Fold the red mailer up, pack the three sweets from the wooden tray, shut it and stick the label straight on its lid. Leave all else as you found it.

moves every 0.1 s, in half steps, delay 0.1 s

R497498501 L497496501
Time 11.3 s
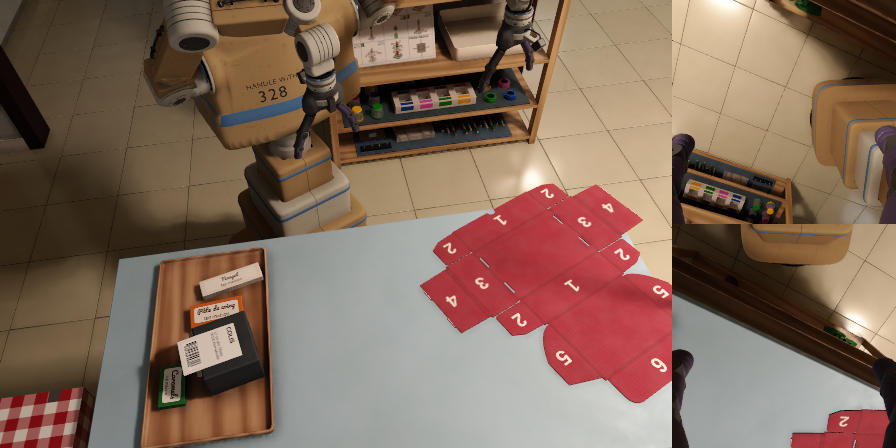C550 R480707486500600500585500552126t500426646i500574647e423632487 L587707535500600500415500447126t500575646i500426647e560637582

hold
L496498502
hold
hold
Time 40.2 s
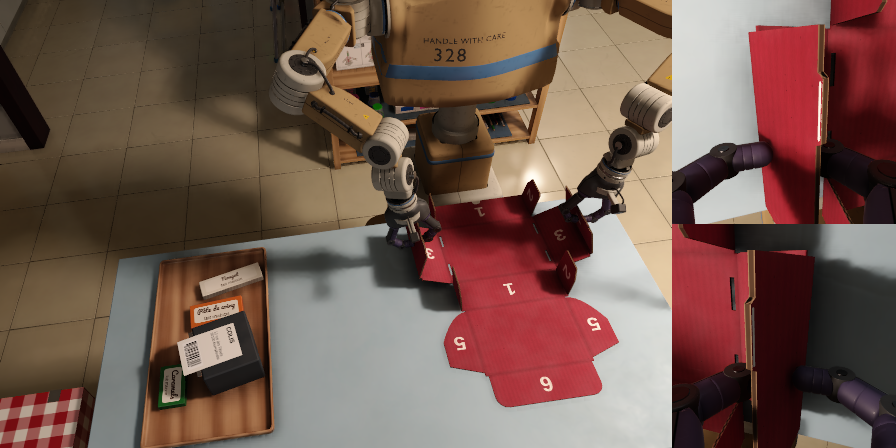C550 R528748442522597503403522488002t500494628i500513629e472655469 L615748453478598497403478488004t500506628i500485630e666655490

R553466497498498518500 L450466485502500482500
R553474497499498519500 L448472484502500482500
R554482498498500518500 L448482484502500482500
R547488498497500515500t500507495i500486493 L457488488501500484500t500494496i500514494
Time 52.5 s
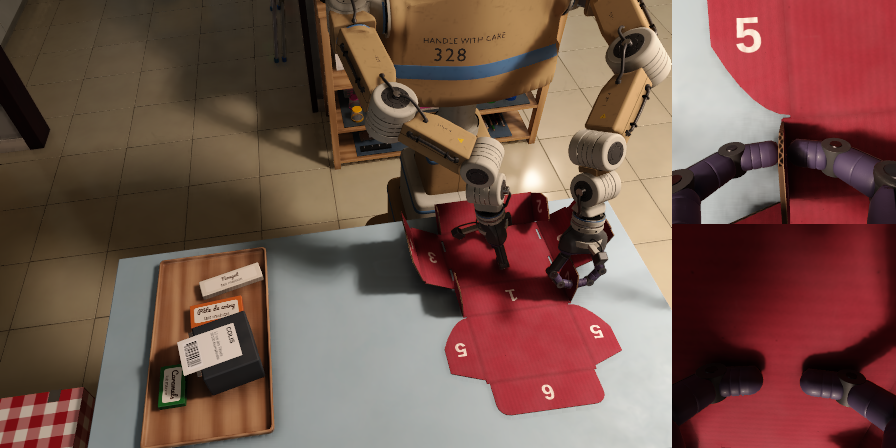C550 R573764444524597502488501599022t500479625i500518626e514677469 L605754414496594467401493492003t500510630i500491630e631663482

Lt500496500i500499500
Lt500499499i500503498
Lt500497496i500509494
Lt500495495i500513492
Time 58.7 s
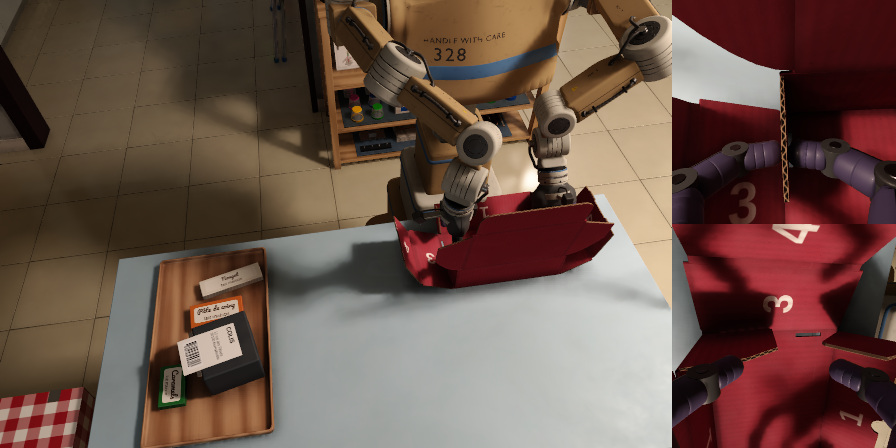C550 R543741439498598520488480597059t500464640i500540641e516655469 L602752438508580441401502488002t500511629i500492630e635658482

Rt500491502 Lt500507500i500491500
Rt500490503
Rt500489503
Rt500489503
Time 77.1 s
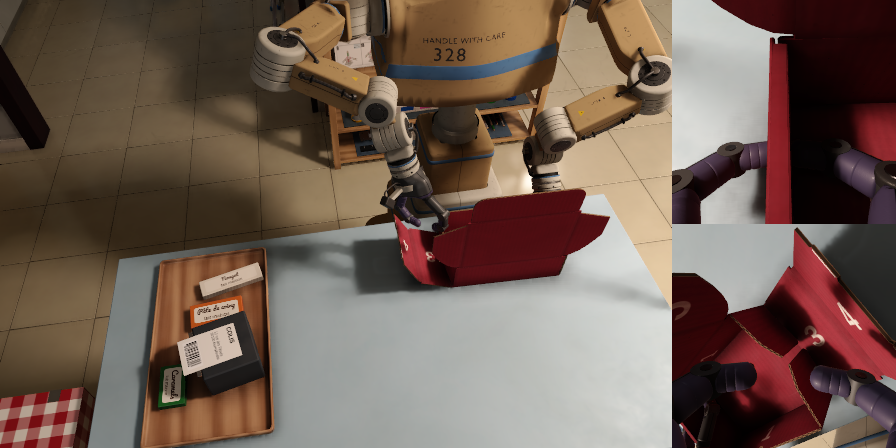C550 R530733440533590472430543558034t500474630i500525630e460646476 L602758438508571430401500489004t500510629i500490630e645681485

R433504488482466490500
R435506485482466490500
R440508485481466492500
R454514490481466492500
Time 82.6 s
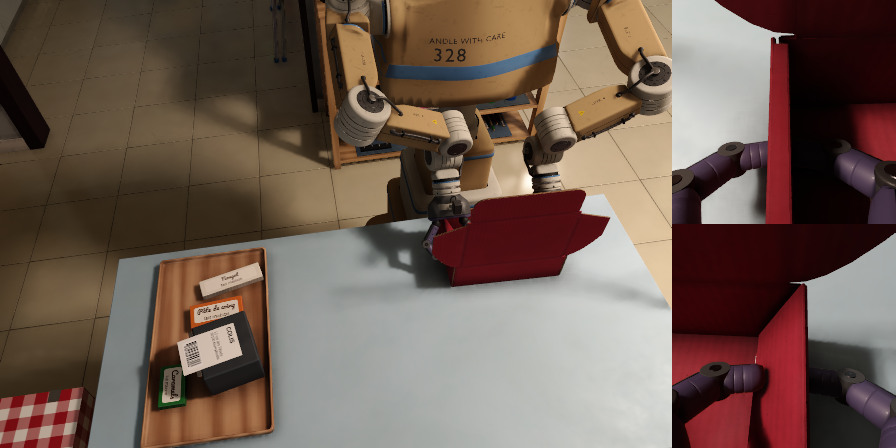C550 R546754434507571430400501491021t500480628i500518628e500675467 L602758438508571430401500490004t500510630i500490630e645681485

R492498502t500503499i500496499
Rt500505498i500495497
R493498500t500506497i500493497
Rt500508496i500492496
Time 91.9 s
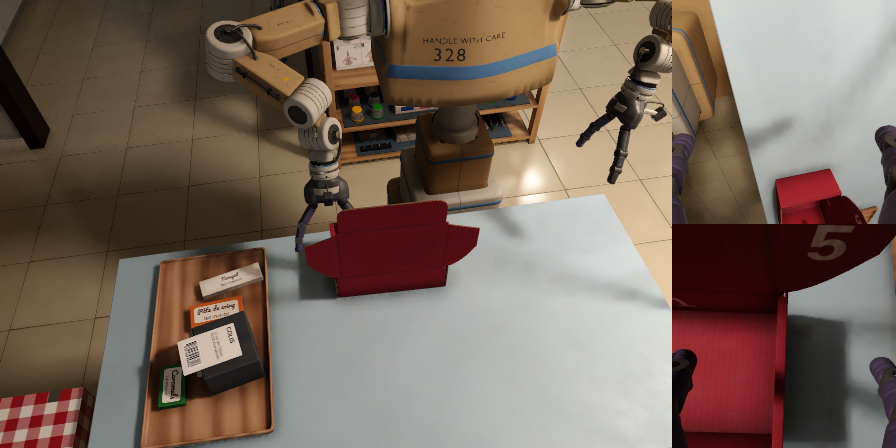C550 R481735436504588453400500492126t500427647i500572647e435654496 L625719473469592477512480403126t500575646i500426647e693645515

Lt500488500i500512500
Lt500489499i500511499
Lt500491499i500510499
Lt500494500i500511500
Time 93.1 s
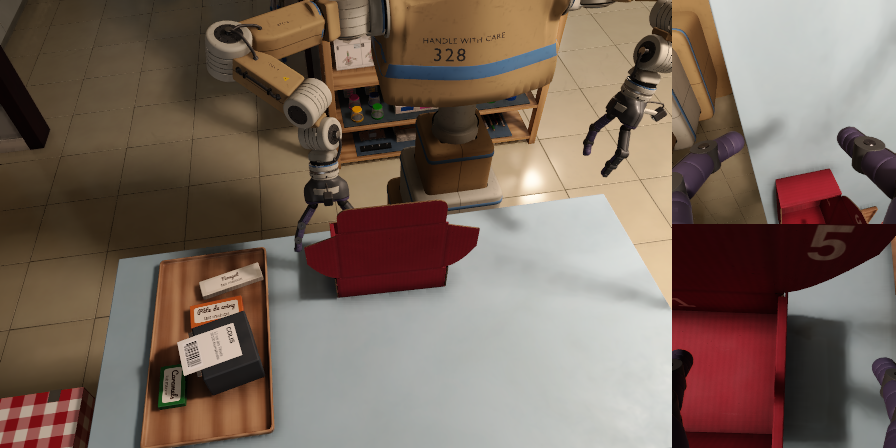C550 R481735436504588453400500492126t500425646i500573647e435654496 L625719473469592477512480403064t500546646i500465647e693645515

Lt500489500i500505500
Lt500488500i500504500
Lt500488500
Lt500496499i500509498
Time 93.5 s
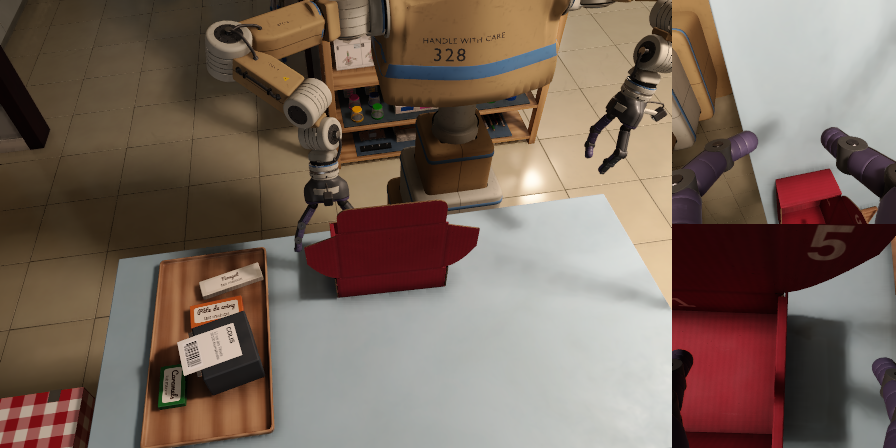C550 R481735436504588453400500492126t500425646i500573647e435654496 L625719473469592477512480403043t500533646i500474647e693645515

Lt500496500i500501500
Lt500498500
hold
Li500498500
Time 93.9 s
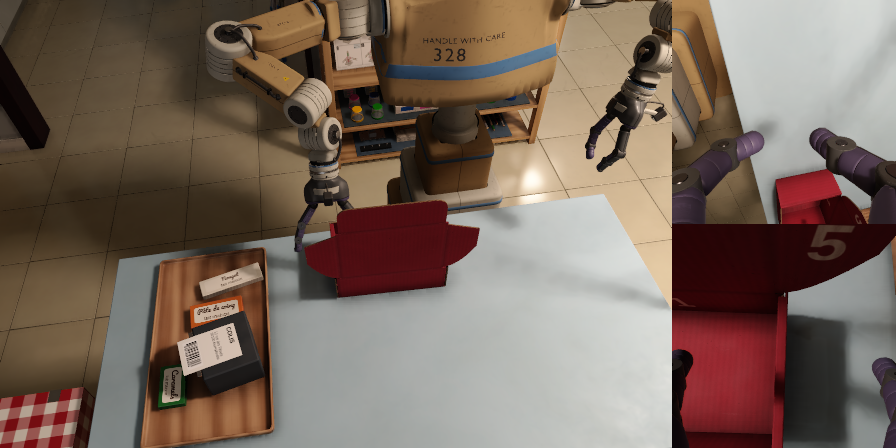C550 R481735436504588453400500492126t500425646i500573647e435654496 L625719473469592477512480403033t500526646i500477647e693645515

hold
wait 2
B500492500
B499478500
B499464500
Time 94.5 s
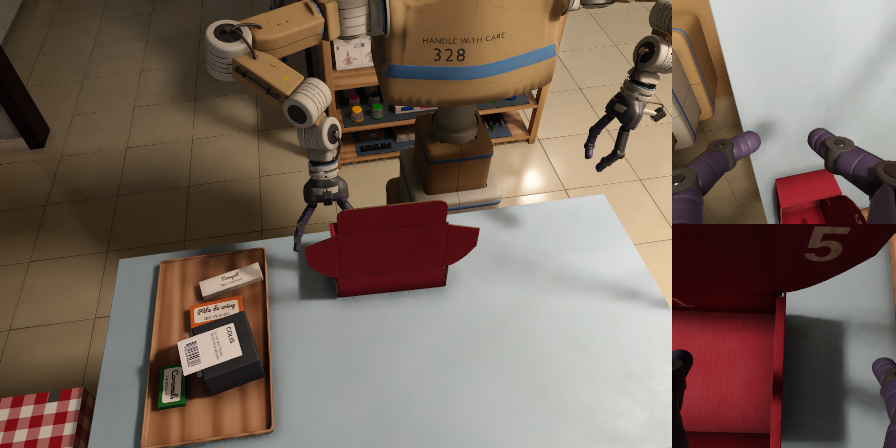C550 R480735436503588453400499492126t500425646i500573647e434654496 L623719473468592477512480403034t500525646i500475647e691645515

B498453499
B498444499
B497442499
B497444500
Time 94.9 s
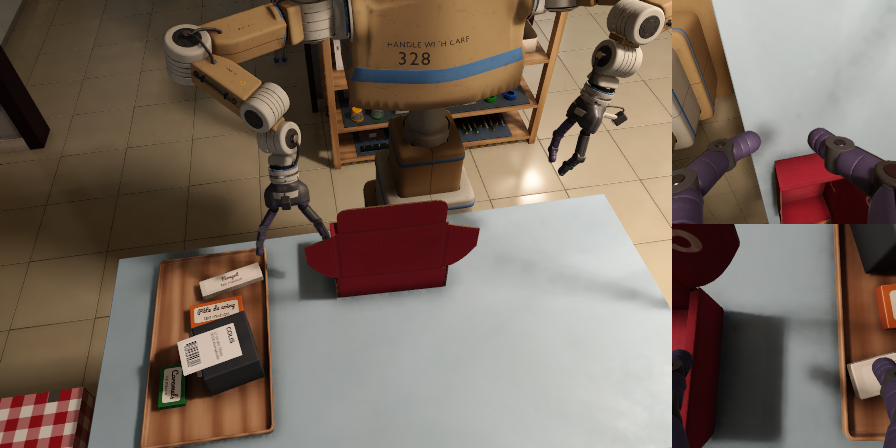C550 R457736434504588453400500492126t500425646i500573647e415654495 L601719471469592477511480403034t500525646i500475647e672645513

B498447500
B499457499
B499470499
B499484500
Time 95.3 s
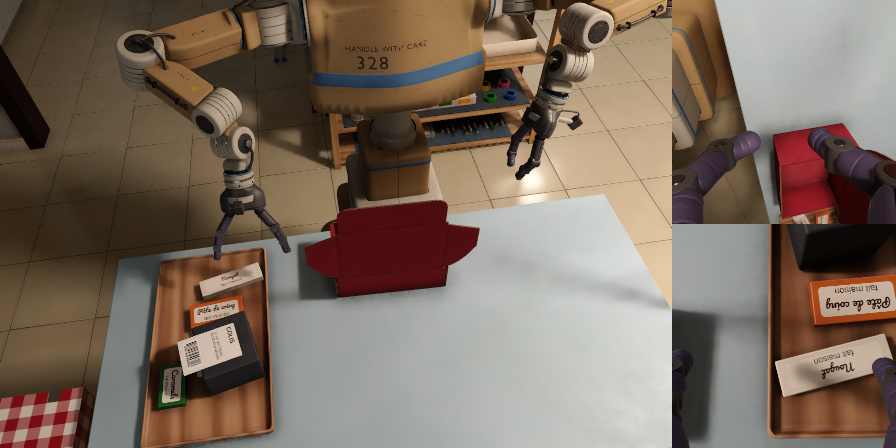C550 R436736433504588453400500492126t500425646i500573647e393654493 L580719469469592477511480403034t500525646i500475647e650645512

hold
hold
hold
hold
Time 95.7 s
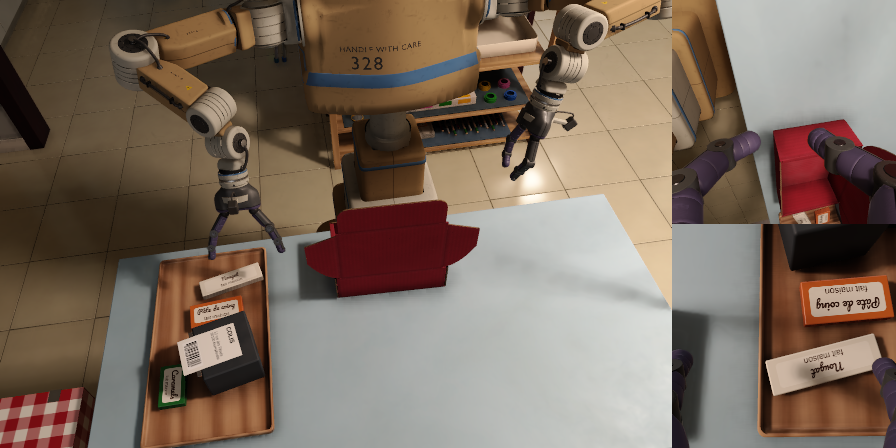C550 R435735433503588453400500492126t500425646i500573647e389654492 L579719469468592477511480403034t500525646i500475647e647645512

hold
hold
hold
R502496501500502500500
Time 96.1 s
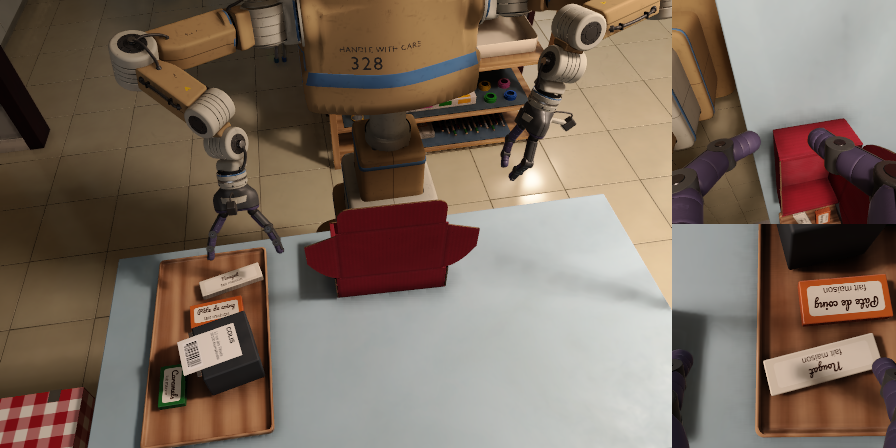C550 R434735433504588453400500492126t500425646i500573647e389654493 L578719469469592477511480403034t500525646i500475647e646645511

R497496498502514494500
R495496494502528487500
R493496493504536483500
R493496493504536483500
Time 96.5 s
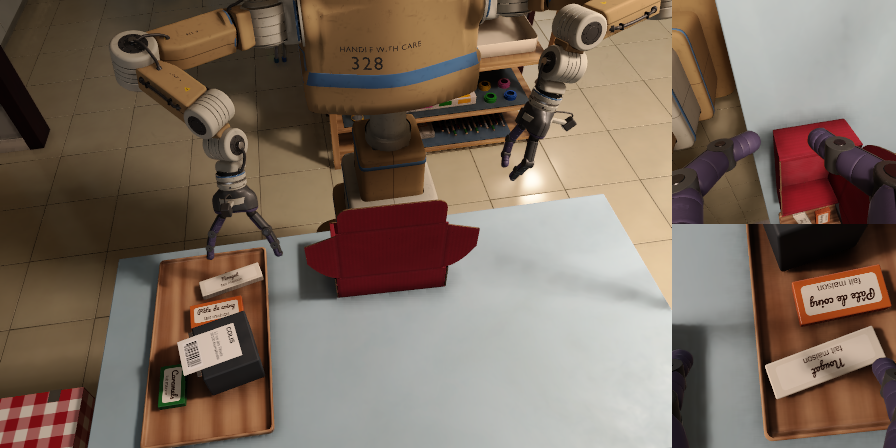C550 R433735432503589454400506506126t500425646i500573647e389654492 L578719469469592477511480403034t500525646i500475647e646645512

R494496491504536483500
R494496491504536483500
R491496492504536483500
R493496493503534485500
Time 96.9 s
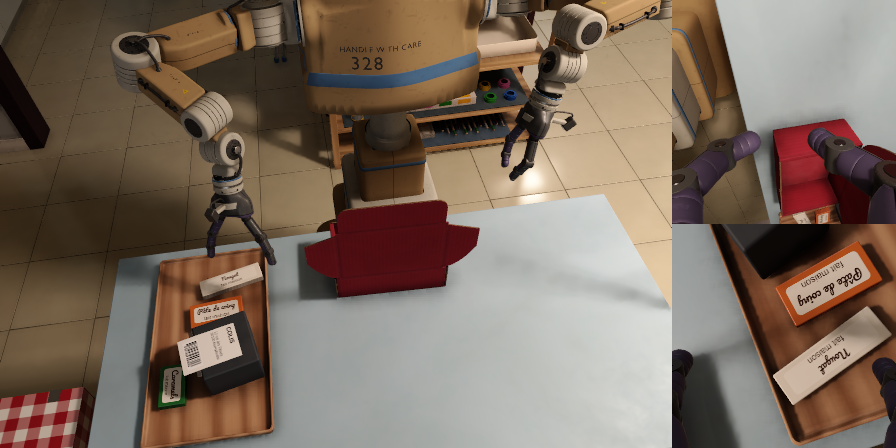C550 R432735429502590456407518533126t500425646i500573647e390654491 L578719469469592477511480403034t500525646i500475647e646645512

R493496493503536485500
R493496493504536483500
R492496490504536483500
R492496490504534483500
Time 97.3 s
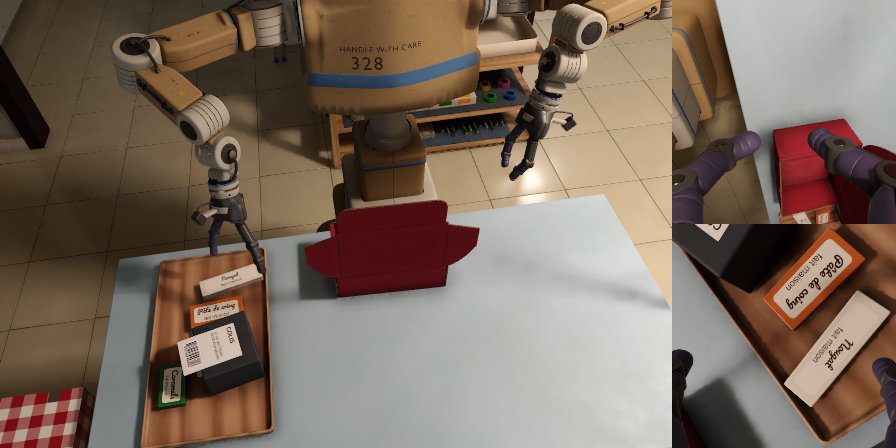C550 R430735427502591459422527556126t500425646i500573647e391655491 L578719469469592477511480403034t500525646i500475647e646645512

R493496493504536483500
R493496493504536483500e508492491
R493496493504536483500e508492491
R494494491503534485500e503502495
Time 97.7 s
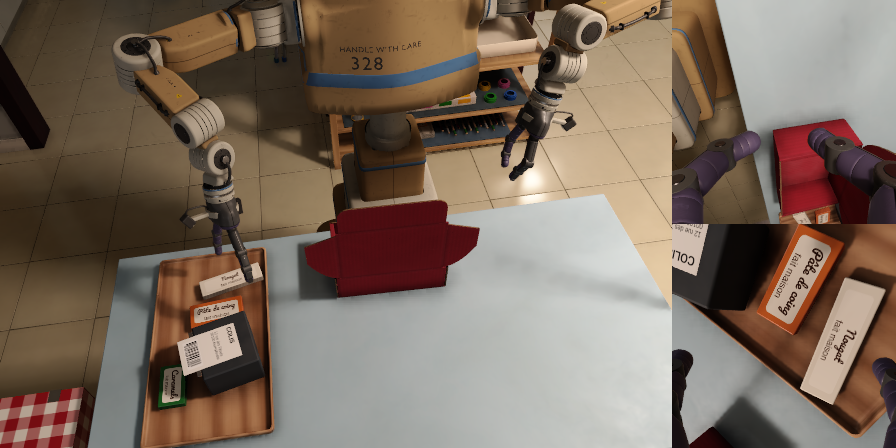C550 R428735425502592461443533575126t500425646i500573647e391654490 L578719469469592477511480403034t500525646i500475647e646645512

R491496492503536485500e503504495
R491496492504536483500
R493496493504536483500
R493494493503536485500
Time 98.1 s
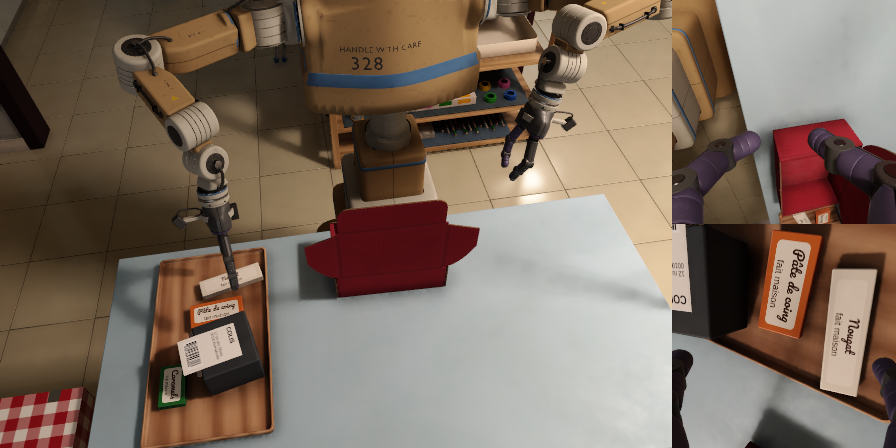C550 R427735423503593463470536588126t500425646i500573647e392654489 L578719469469592477511480403034t500525646i500475647e646645512

R493496493505536486500
R494496491505536486500
R494496491503536488500
R493496493503536488500
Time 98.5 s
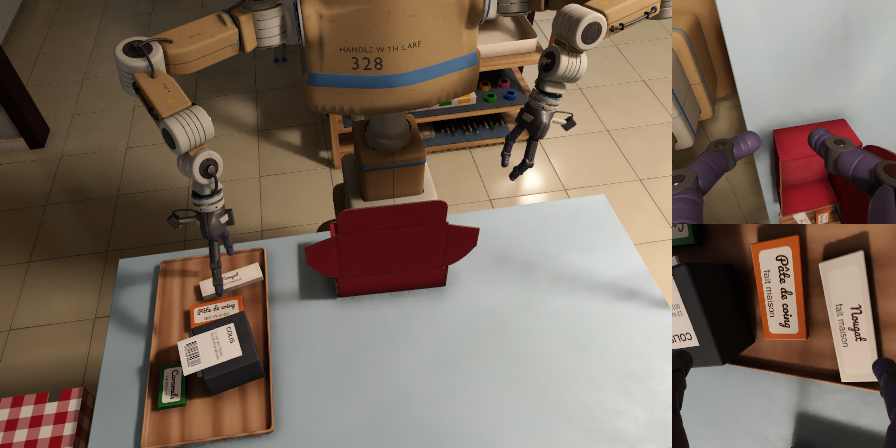C550 R425734421504594465499535594126t500425646i500573647e393655488 L578719469469592477511480403034t500525646i500475647e646645512

R493496493505538489500
R493496493505538489500
R494496491503536488500
R494494491503536488500
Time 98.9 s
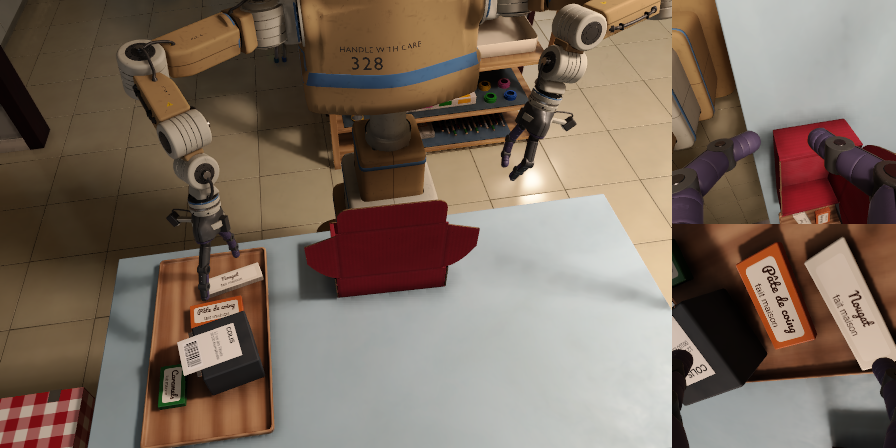C550 R423734419503595468527530591126t500425646i500573647e394655486 L578719469469592477511480403034t500525646i500475647e646645512

R493494493504538491500
R493496493504538491500
R494496491503536488500
R493496493503536488500
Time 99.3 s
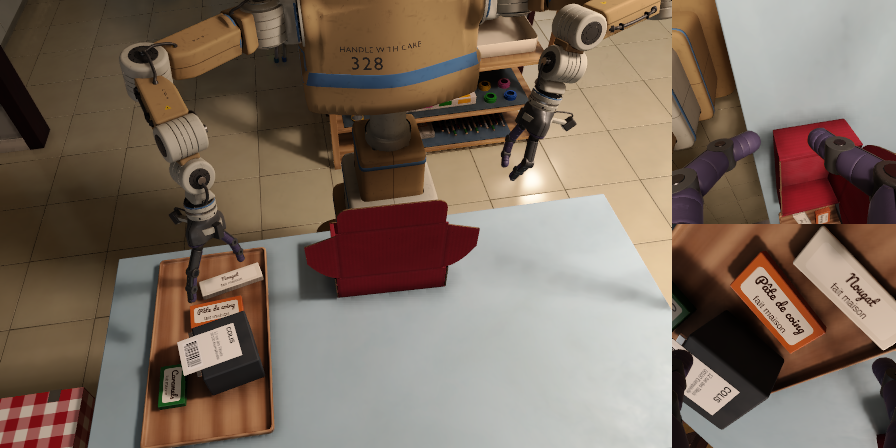C550 R422734416502595470554524581126t500425646i500573647e396656484 L578719469469592477511480403034t500525646i500475647e646645512

R491496492503538488500
R493496493503538488500
R493496493505536489500
R493496493505536489500e517494485
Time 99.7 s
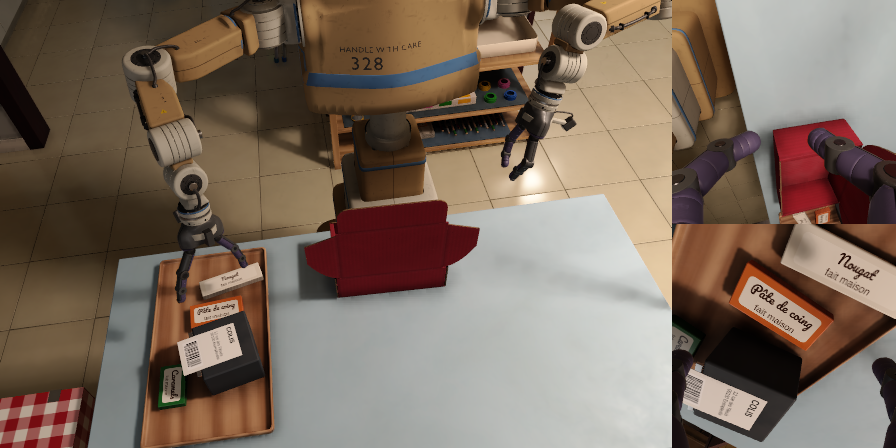C550 R420734414503596472576516563126t500425646i500573647e398656482 L578719469469592477511480403034t500525646i500475647e646645512

R493496493503536488500
R494494491503538488500
R493498493505538489500
R493506493504536491500
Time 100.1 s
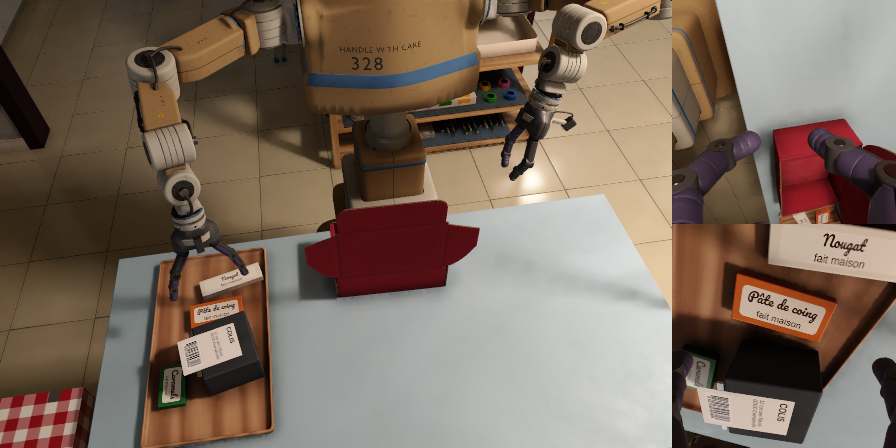C550 R418733412504597475592506540126t500425646i500573647e400656480 L578719469469592477511480403034t500525646i500475647e646645512

R496536495503530492500
R498562499502522494500
R499548502
R501516503
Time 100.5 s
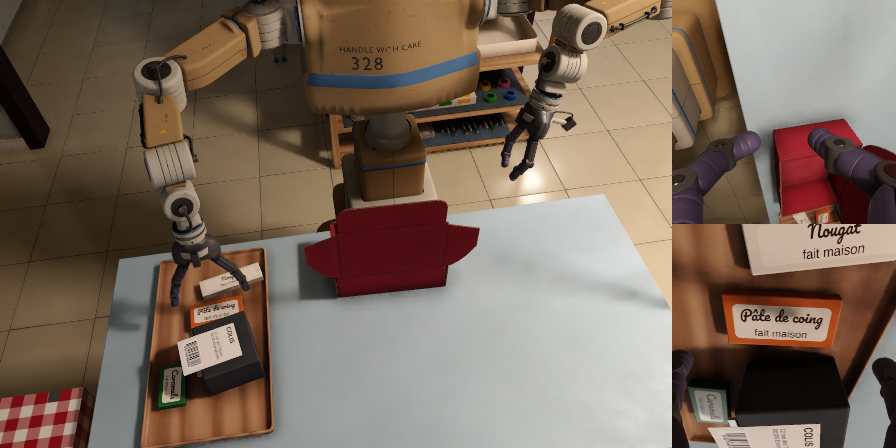C550 R417743411505597477598500521126t500425646i500573647e402660478 L578719469469592477511480403034t500525646i500475647e646645512

hold
R502496504500500500500
hold
R501498503
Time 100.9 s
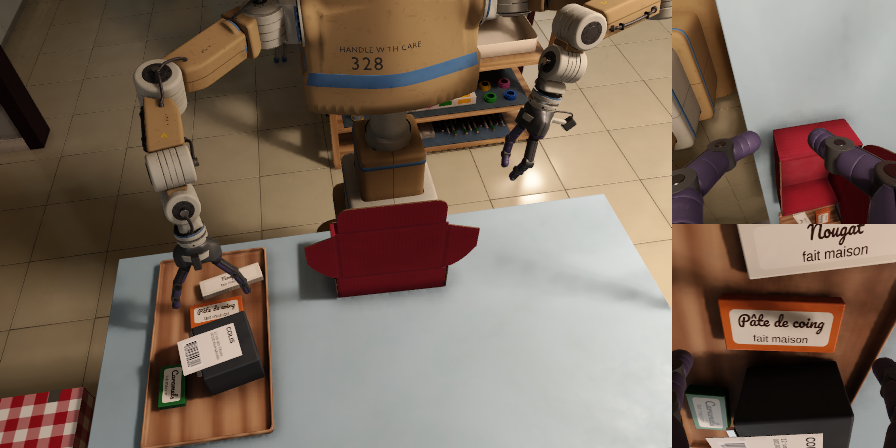C550 R417744411505597477598500520126t500425646i500573647e402662478 L578719469469592477511480403034t500525646i500475647e646645512

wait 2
R499496504
hold
R499496504
hold
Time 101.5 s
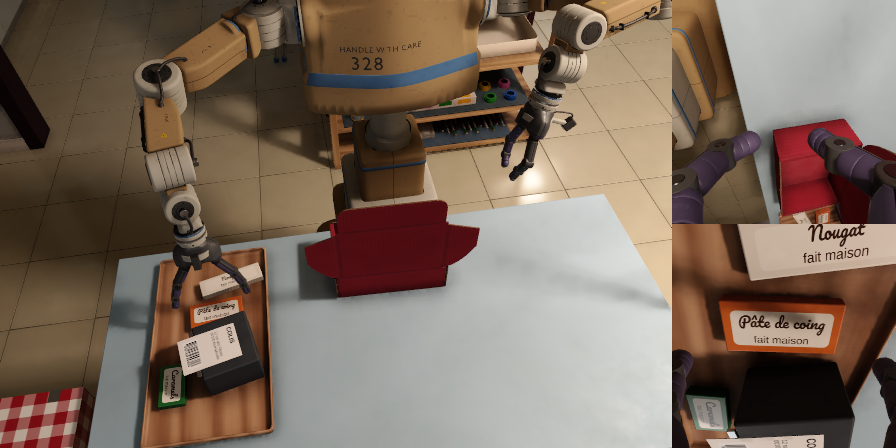C550 R417744411505597477598500521126t500425646i500573647e402662478 L578719469469592477511480403034t500525646i500475647e646645512

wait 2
R498530499t500502501i500497501
R495562497498498499500t500506502i500491503
R497566498498496499500t500501500i500498501
R499548502t500503501i500495502
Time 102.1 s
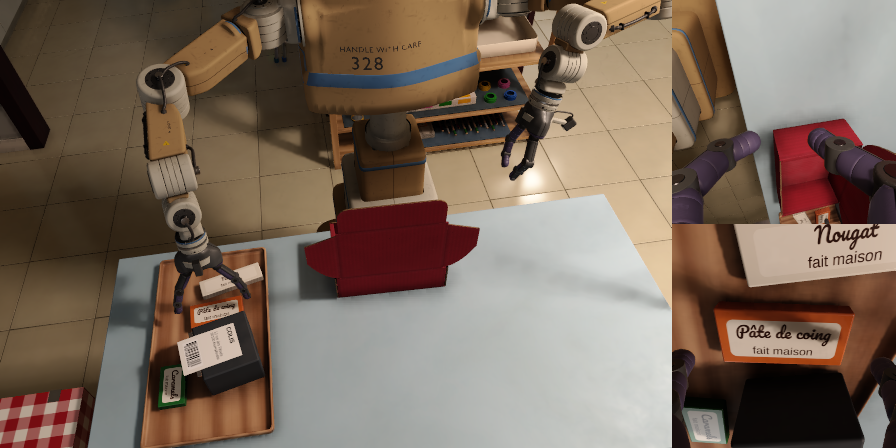C550 R417750410505597477598500521126t500428647i500570648e403665477 L578719469469592477511480403034t500525646i500475647e646645512

R501524503t500506501i500491502
R502506504t500508502i500488503
Rt500499498i500507497
Rt500497499i500505499
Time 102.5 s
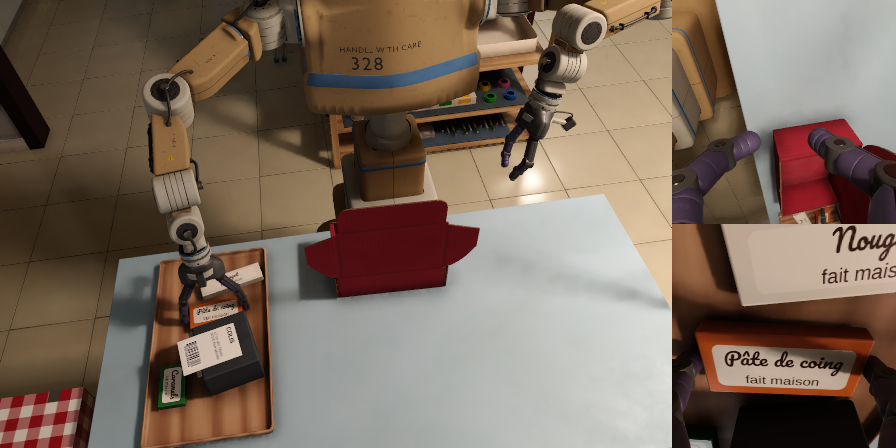C550 R416757410506597476597500522112t500434648i500563650e404669477 L578719469469592477511480403034t500525646i500475647e646645512

Rt500502500i500496500
Rt500508502i500486502
Rt500502499i500501498
Ri500506498
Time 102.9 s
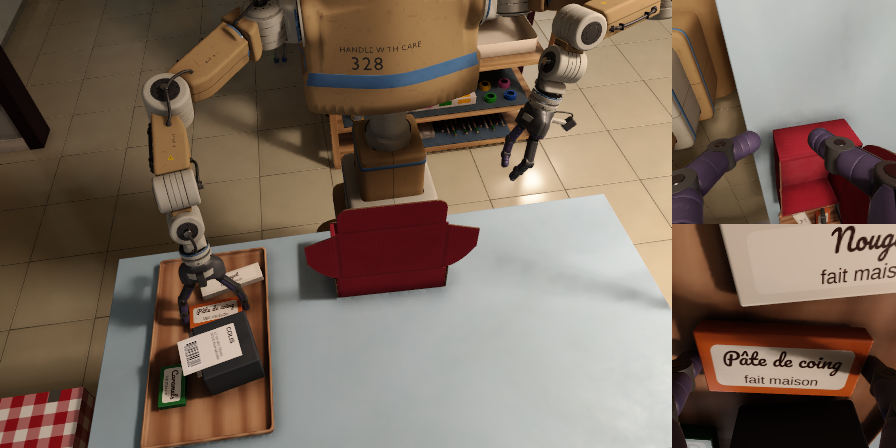C550 R416758410506597476598500522111t500434648i500562649e404669477 L578719469469592477511480403034t500525646i500475647e646645512

Rt500503500i500499500
Rt500508501i500490502
Rt500510501i500487502
Rt500509501i500488502
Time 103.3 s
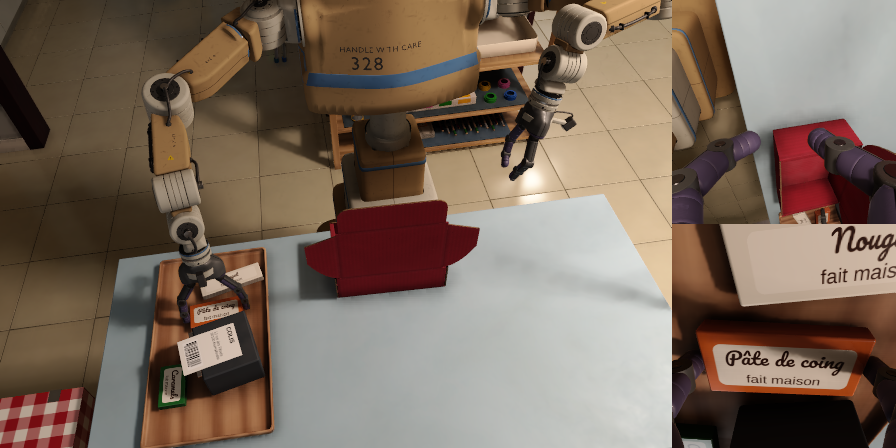C550 R416757410506597476598500522110t500437647i500563648e404669477 L578719469469592477511480403034t500525646i500475647e646645512

hold
Ri500488502
Rt500508501
Ri500487501
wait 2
R501452503
R502410504
R506396509
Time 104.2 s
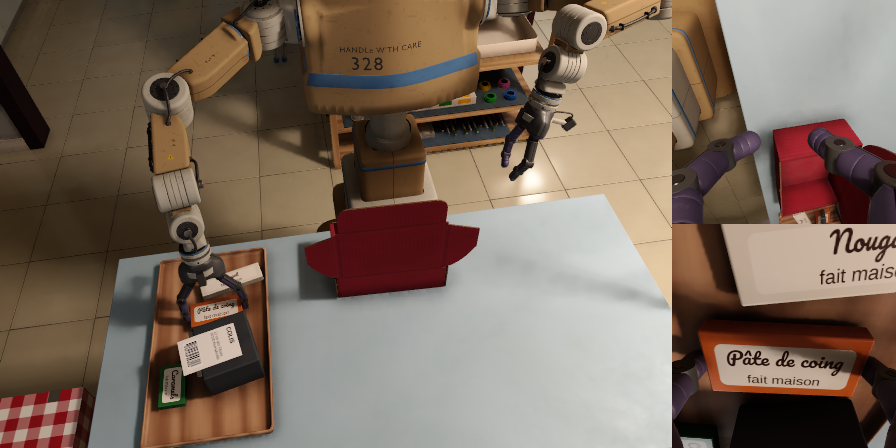C550 R417754410506597476598500522107t500438647i500562648e403667477 L578719469469592477511480403034t500525646i500475647e646645512

R513408516
R530430530502502501500
R549454546500504500500e489470512 Le501502498
R563474560500504500500e488474514
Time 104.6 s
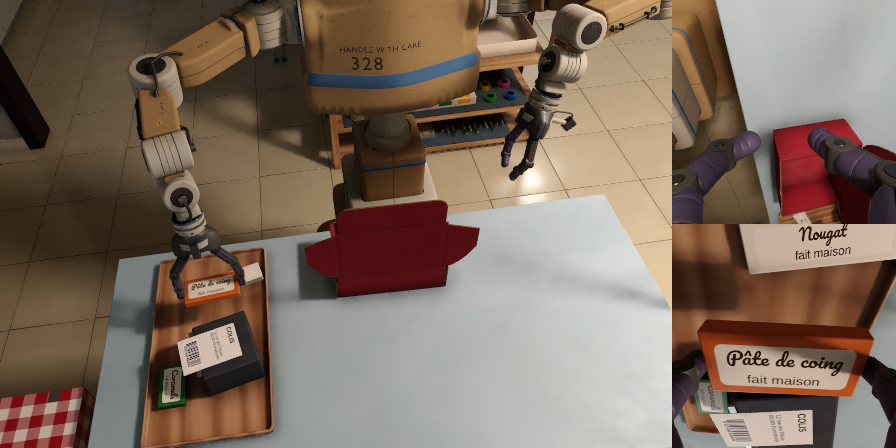C550 R420736413505597476598500522107t500438647i500562648e400659480 L578719469469592477511480403034t500525646i500475647e646645512

R575488571501504498500e490484510
R578496573501504498500e502486501
R578496573503504499500e509478494
R577496575503504499500e519476486
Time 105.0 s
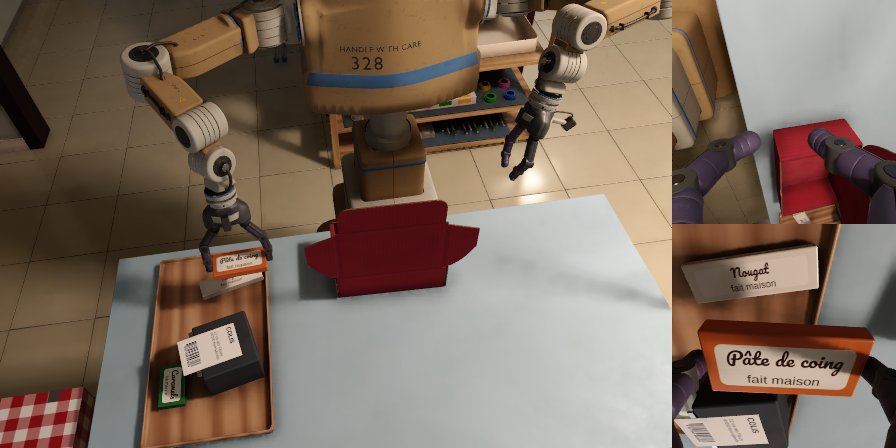C550 R434733427504597475598500518107t500438647i500562648e397654483 L578719469469592477511480403034t500525646i500475647e646645512

R580496574e532472478
R582498564501502498500e542472471
R586496552501504498500e563468461
R594498533501504498500e583470453
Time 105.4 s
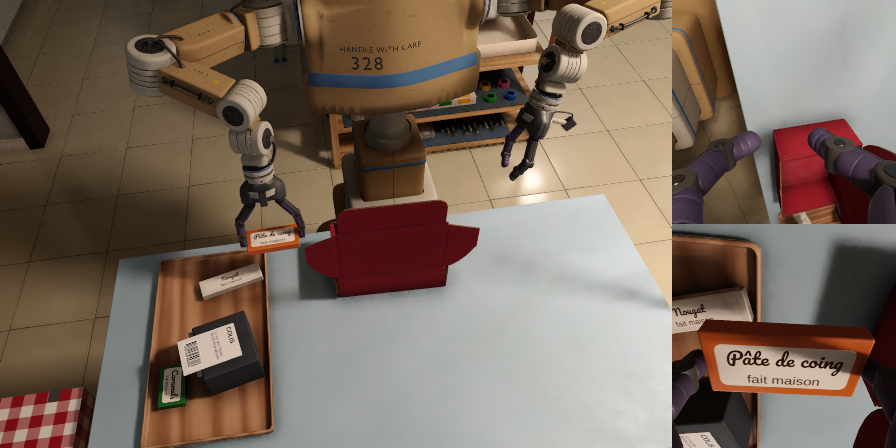C550 R451733441504597475599500516107t500438647i500562648e403649479 L578719469469592477511480403034t500525646i500475647e646645511

R601498516503504499500e597478450
R603498502501504498500e601490455
R602500497501504498500e603496464
R601500494
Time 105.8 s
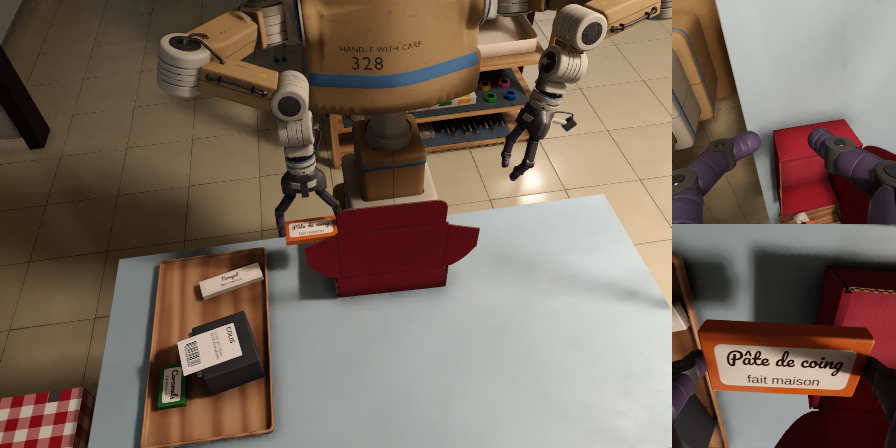C550 R472733445503597476599500512107t500438647i500562648e422643469 L578719469469592477511480403034t500525646i500475647e646645511

R604500494500504500500
R604498494498504499500
R598502495498504499500
R577522494
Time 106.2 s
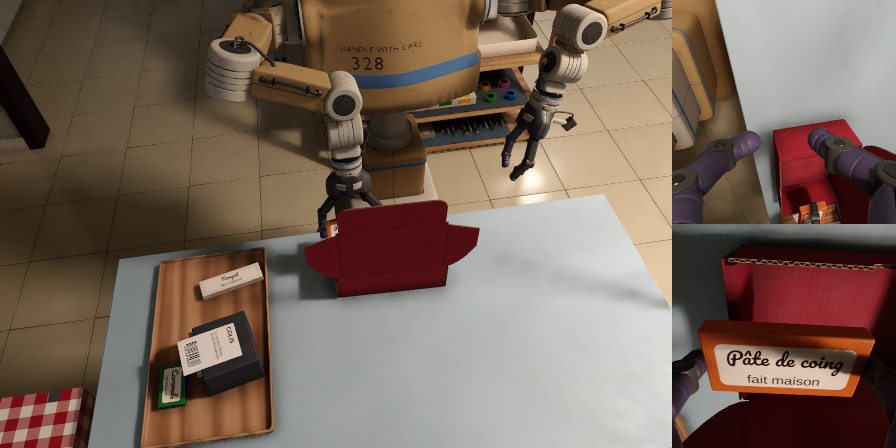C550 R495734443502597476600501509107t500438647i500562648e445644464 L578719469469592477511480403034t500525646i500475647e646645511

R551540496
R524532500
R506510502
hold
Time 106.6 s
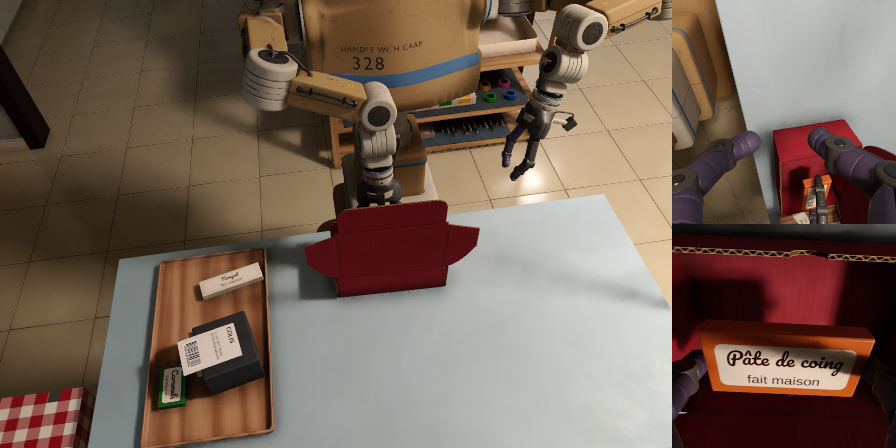C550 R507740442501597476600501508107t500438647i500562648e458650464 L579719469468592477511480403034t500525646i500475647e646645511

hold
hold
hold
R496496499
hold
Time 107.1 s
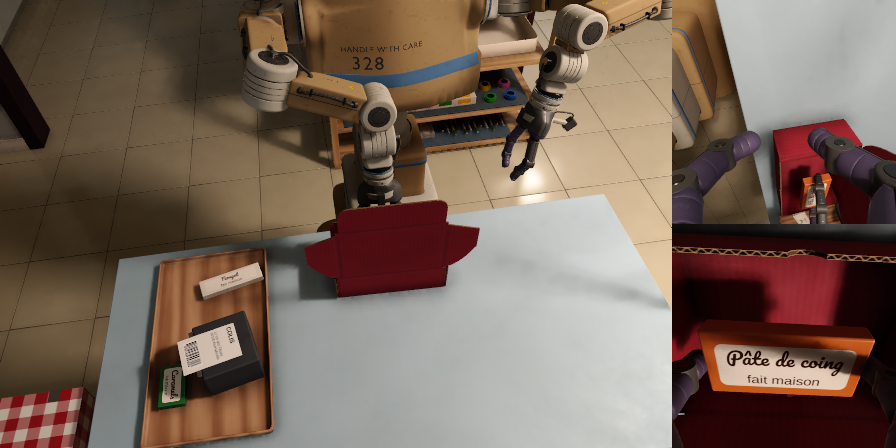C550 R507740442502597476600500508107t500438647i500562648e458650464 L579719469468592477511480403034t500525646i500475647e646645512

hold
R496498502
hold
hold
R498526503
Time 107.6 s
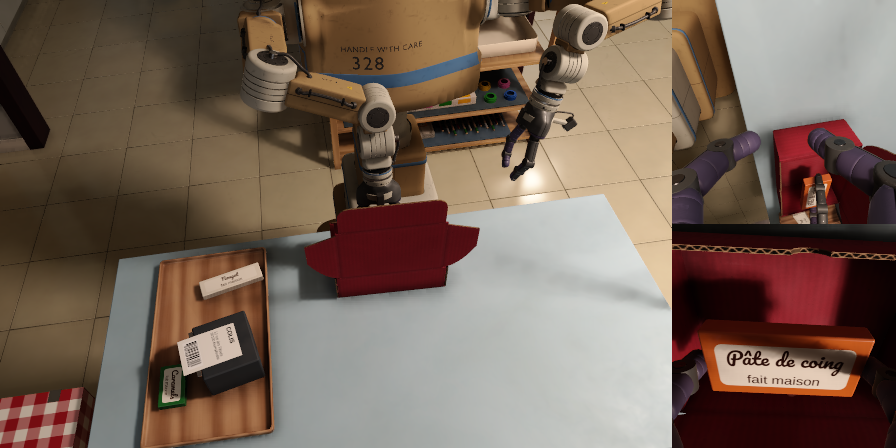C550 R507740442502597476600500508107t500438647i500562648e458650464 L578719469468592477511480403034t500525646i500475647e646645512

R498556503500502500500e512538496
R498568503e512546496
R498564503e514544497
R498548503
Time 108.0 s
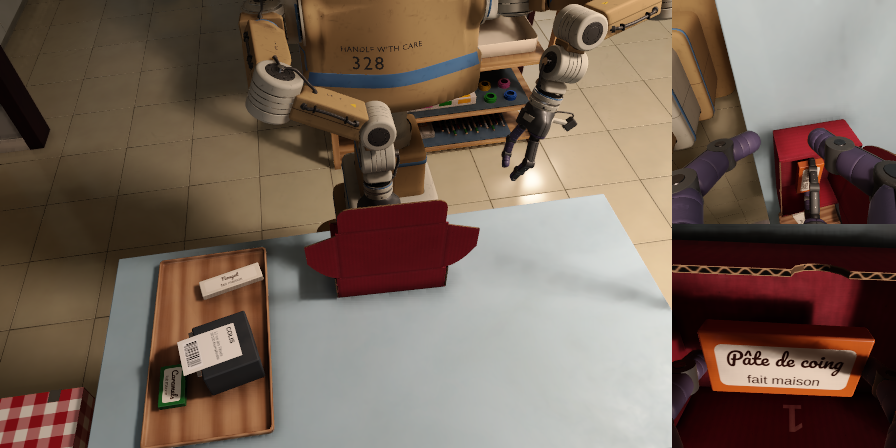C550 R507752442501597476600501508107t500438647i500562648e460656463 L579719469468592477511480403034t500525646i500475647e646645511

R499528502t500506501i500491502
R499510502t500502500i500497501
R496502502t500499500i500501500
Rt500497500i500503500
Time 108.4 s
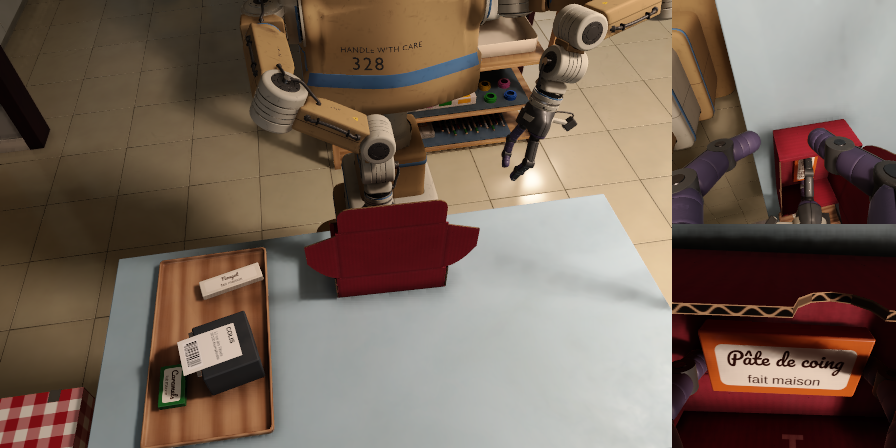C550 R507758442502597476600500508109t500438647i500563648e461661463 L578719469468592477511480403034t500525646i500475647e646645512

Rt500497500i500503500
hold
Rt500497500
Rt500497500
Ri500501499
Rt500499499
